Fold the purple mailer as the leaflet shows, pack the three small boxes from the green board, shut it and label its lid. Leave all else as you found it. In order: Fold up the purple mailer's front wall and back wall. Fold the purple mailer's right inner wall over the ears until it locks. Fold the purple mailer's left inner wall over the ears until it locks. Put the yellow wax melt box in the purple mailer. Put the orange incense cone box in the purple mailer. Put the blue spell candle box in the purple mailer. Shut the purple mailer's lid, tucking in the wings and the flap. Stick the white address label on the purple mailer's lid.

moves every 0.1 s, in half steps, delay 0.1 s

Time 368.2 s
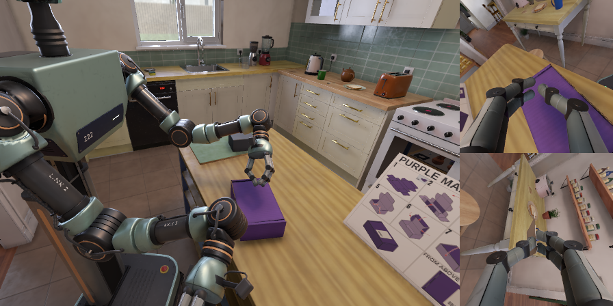C531 R481610278472531409460410482000t500493645i512505646m488505646e422615340 L524616394491557418417541538003t500511645i512490647m488490647e453601452

R518496565522458500500 L502500513
R517494572535454499500 L501500517
R515494559543458497500 L500500518
R511498541540446492500 L500502513500502500500
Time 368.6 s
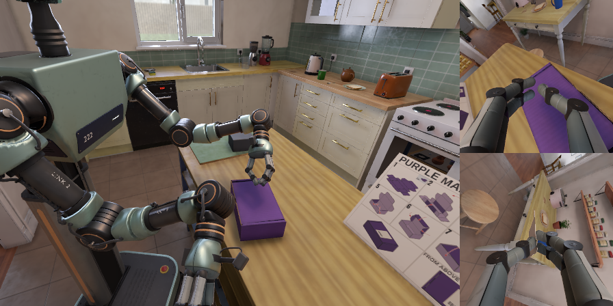C531 R485610288492545411467415460000t500493645i512505646m488505646e417617349 L525616396491557418417541538003t500511645i512490647m488490647e453601454

R506500531532432483500 L503504512
R503500530509430478500 L502502510
R504500536491434477500 L500500513
R511502550483436477500 L501500515
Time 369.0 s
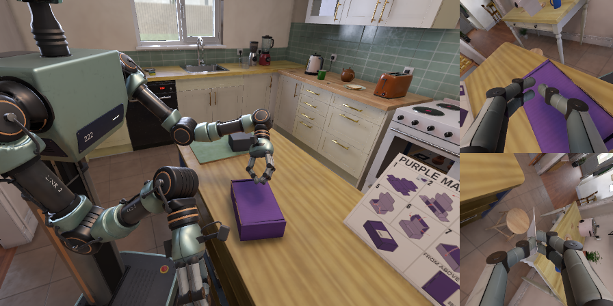C531 R488610297534560428484428433000t500493645i512505646m488505646e404622349 L526617398490557419417541538003t500511645i512490647m488490647e454601456

R518500562482434480500 L501502517
R525502577482434482500 L503504516
R530504586483434484500 L502504514
R532504595485432487500 L502502513
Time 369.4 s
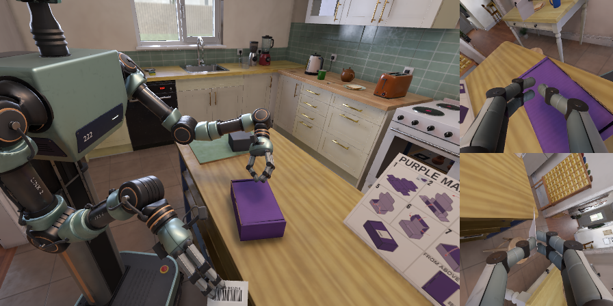C531 R493610310572544447504421439000t500493645i512505646m488505646e383624352 L526618402490557418417541538003t500511645i512490647m488490647e454600458

R535502601489432490500 L502500513500502500500
R540504607489430492500 L502502514
R544506610490430494500 L502502514
R544504612490432494500 L502502514
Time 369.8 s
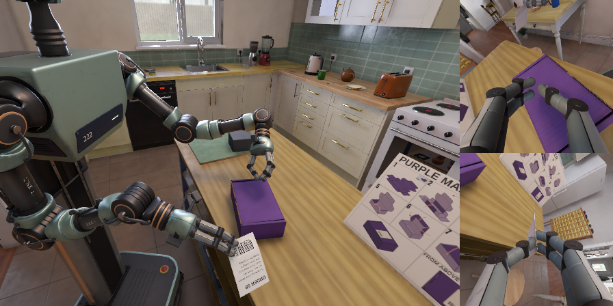C531 R500610331592534483524414454000t500493645i512505646m488505646e375624353 L527618404489557419417540539003t500511645i512490647m488490647e455600460

R545502614491432495500 L502500514
R545502614492428497500 L502500514
R546502611495426498500 L502502514
R545504603497426499500 L502502514502502499500
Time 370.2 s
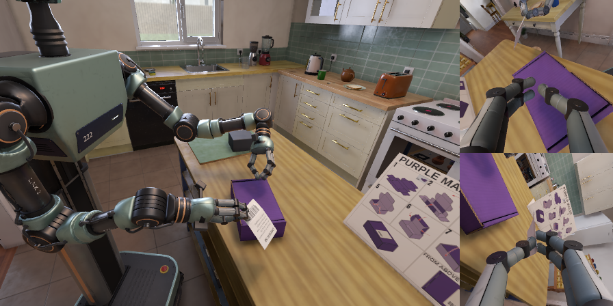C531 R510611356591531526538411475000t500493645i512505646m488505646e384624351 L528619407489557419417541539003t500511645i512490647m488490647e456599462

R543502595498426501500 L502502513
R541502591498424501500 L502502513
R538500584498428501500 L502502513
R523498553500452500500 L500500509
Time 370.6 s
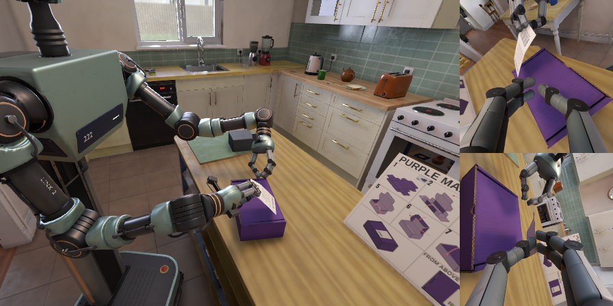C531 R518612377566531568544410498000t500493645i512505646m488505646e405622346 L529620410489558419418540540003t500511645i512490647m488490647e457598463

R506496522
hold
hold
hold
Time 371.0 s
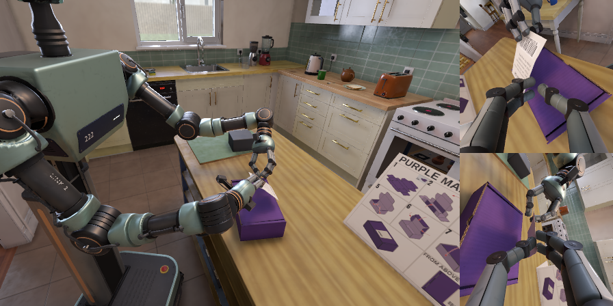C531 R521612385551531580543410507000t500493645i512505646m488505646e415618346 L529620411489558419418541540003t500511645i512490647m488490647e457598464

hold
R502500499
R502500499i500490496m500487493
hold
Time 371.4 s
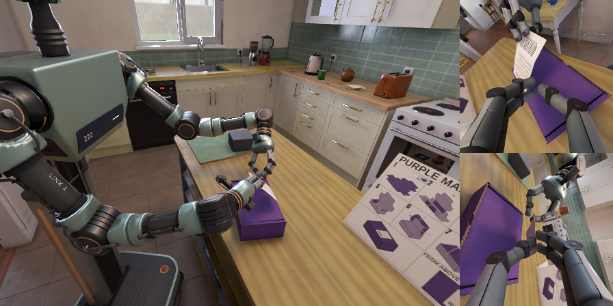C531 R521612385551531580543410507000t500493645i512505646m488505646e416618346 L529621411489558419418540540003t500511645i512490647m488490647e457598464

hold
hold
hold
R497516499499500503500
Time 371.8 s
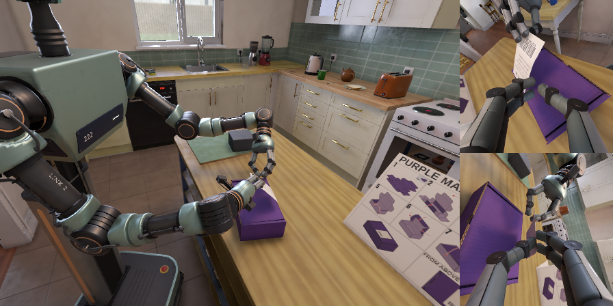C531 R521612385551531580543410507000t500493645i512505647m488504646e416618346 L529620411489558419418540540003t500511645i512490647m488490647e457598464

R496532497500498504500
R493540494498498505500
R491540495499500507500
R488538497498500510500
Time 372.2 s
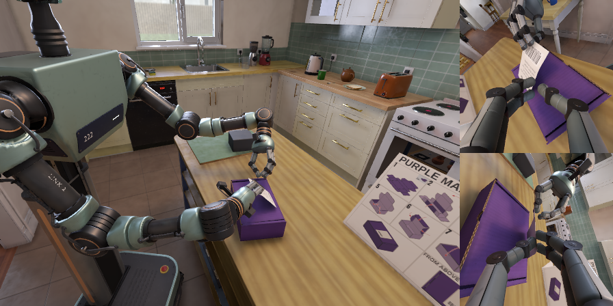C531 R521619384549533581546412508000t500493645i512505647m488504646e415618345 L529620411489558419418540540003t500511645i512490647m488490647e457598464

R483536497497500512500
R481536498497500517500
R481534498497500521500
R488520499496500515500
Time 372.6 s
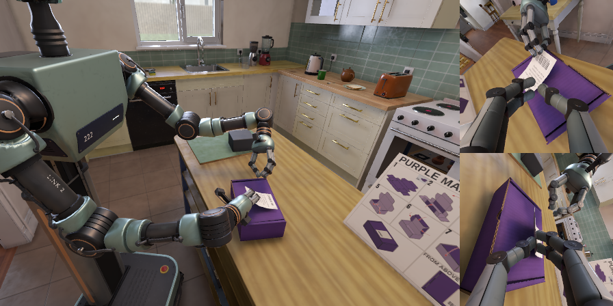C531 R518627383545539580555417509000t500493645i512505647m488504646e413619345 L529620411489558419418541540003t500511645i512490647m488490647e457598464

hold
hold
R498498501500500500500
L498500496
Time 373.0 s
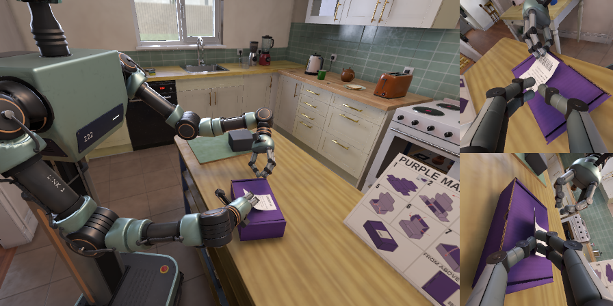C531 R517629383543543579559420511000t500493645i512505647m488504646e413619345 L529620411489558419418540540003t500511645i512490647m488490647e457598464

L504510476
Ri500489495m500488494 L508522452
L509528440
L510530442
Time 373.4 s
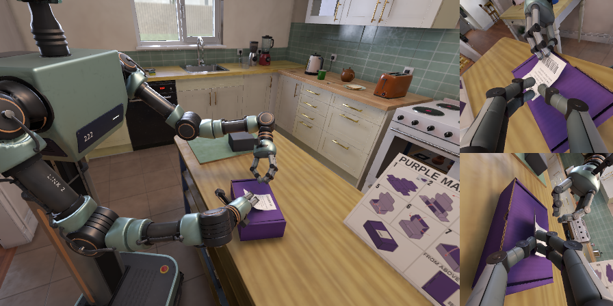C531 R517629383543543579559420511000t500493645i512505647m488504646e413619345 L531624405489557419418540540003t500511645i512490647m488490647e458597461

L508530452
L505526464
L503526479
L499526489
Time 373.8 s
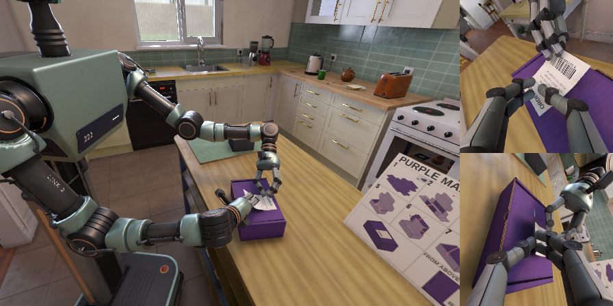C531 R517629383543543579559420511000t500493645i512505647m488504646e413619345 L533630395489558419418540540003t500511645i512490647m488490647e460593454

L498528496500498500500
L497524499
L496520502
R500498500
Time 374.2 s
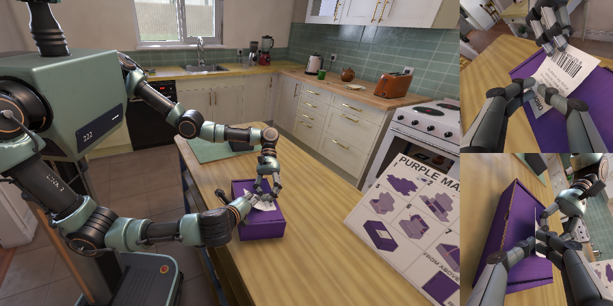C531 R517629383543543579559420511000t500492645i512505647m488504646e413619345 L533634394489557418418542539003t500510645i512490647m488490646e461592453

hold
Lt500502501
Rt500510495i500492496m500491496
Rt500503499i500497499m500497499 Lt500503501
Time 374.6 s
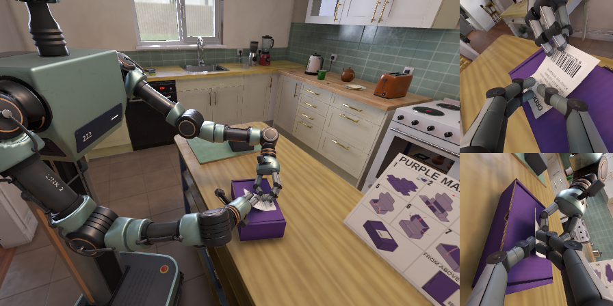C531 R517629383543543579559420511000t500492645i512505647m488504646e414619345 L533634394490557418418542539002t500509645i512490647m488489646e461592453

Rt500499500i500501500m500501500
Rt500498500i500502500m500502500 Lm500501501
Rt500497500i500504500m500503500 Lt500504502
Rt500496500i500505500m500504500
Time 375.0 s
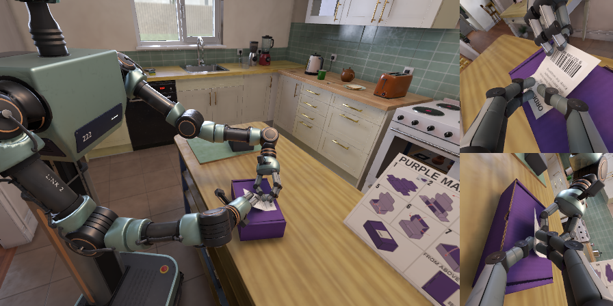C531 R517629383543543579559420511000t500490645i512507647m488506646e414619345 L533634394490557418418542539003t500510645i512490647m488490646e461592453

Rt500491500i500509500m500509500 Lm500501501
Rt500491500m500508500
Rt500492499 Lt500505502
Lm500501501
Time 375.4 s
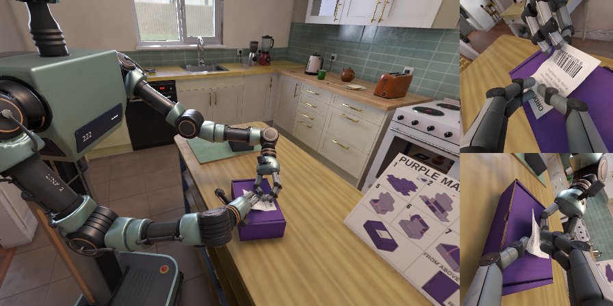C531 R517629384543543579559420511017t500481646i512515647m488514646e414619345 L533634394490557418418542539003t500510645i512490647m488490647e461592453

hold
Rm500501500
R501500497t500501500 Lt500505501
R501500497t500502500
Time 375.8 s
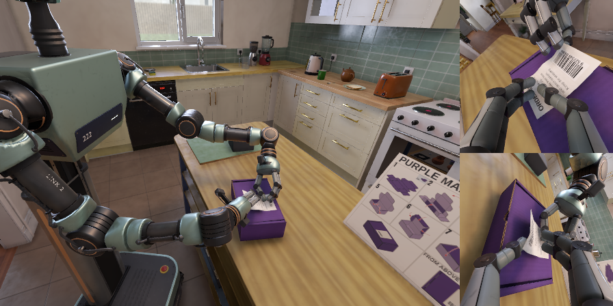C531 R517629384543543579559420511021t500478645i512516647m488516646e414619345 L533634394490556418418542539003t500510645i512490647m488490647e461592453

Rt500503500 Lt500506501
Rt500503500 Lt500505502
Lt500505502
R500498500t500502500
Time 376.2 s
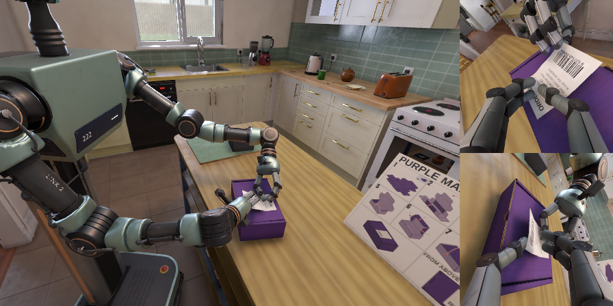C531 R517629383543543579559420511018t500481645i512516647m488516646e414619345 L533634394490557418418542539003t500511645i512490647m488491647e461592453

R493496499
R486496498
R480494496t500501500
R482494495 Lt500505503
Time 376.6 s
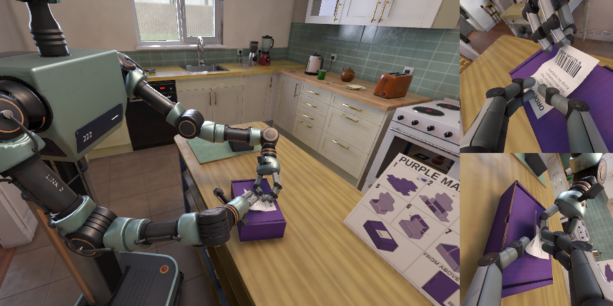C531 R515628384544543579559420511018t500481646i512516647m488516646e413619345 L533634394490556418418542539003t500511645i512490647m488490647e461592453

R484494494
R487496495 Lm500500499
R487494495t500501499
R487494495t500501500 Lm500502499
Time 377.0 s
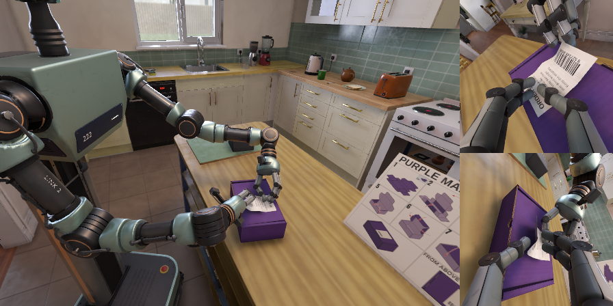C531 R513627383543543579559420511017t500482646i512516647m488516646e411620345 L533634394489556418418542539003t500509645i512490647m488488647e461592453

R490496498 Lt500508502
R493498499 Lm500504499
R496498500 Lt500509503
Lm500505499
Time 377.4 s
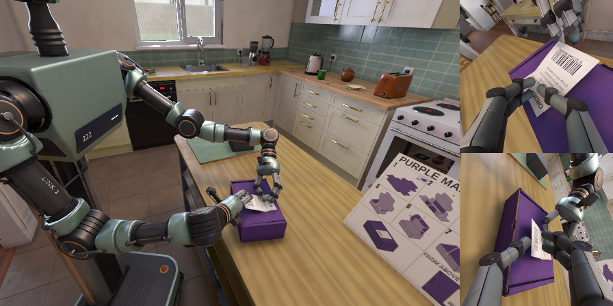C531 R510627382543543579559420511016t500483646i512516647m488516646e409621344 L533634394490556418418542539003t500509645i512490647m488488647e461592453

Lt500509503
hold
Lm500505498
Lt500509503
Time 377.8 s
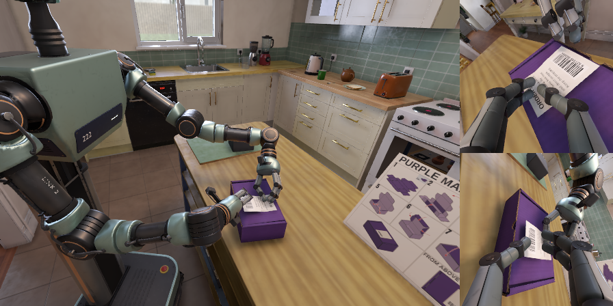C531 R510627382543543579559420511016t500483646i512516647m488516646e408621344 L533634394490556418418542539003t500510645i512490647m488489647e461592453

R501500502 Lt500510503m500506498
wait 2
R501500502 Lt500510504m500506498
Lm500507498
hold
